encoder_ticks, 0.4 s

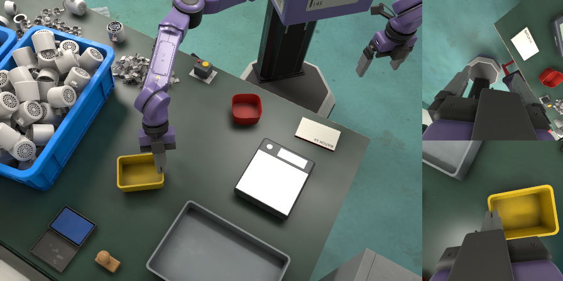R joints 111 74 61 53 89 70 142, 563 -691 45, 47 -6 -88, -13 -99 0, 3. L joints 146 -11 42 64 16 -100 74, 493 -55 222, 0 0 -100, 0 -100 0, 94. Torso joints 555. Camera 1051 -689 1030, -48 14 -87, 25 97 2
3312,2895,2742,2649,3059,2843,3665,3,3714,1918,2528,2781,2234,907,2891,94,555

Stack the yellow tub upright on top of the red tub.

3343,2897,2740,2654,3032,2874,3663,0,3715,1919,2528,2783,2234,908,2890,94,555
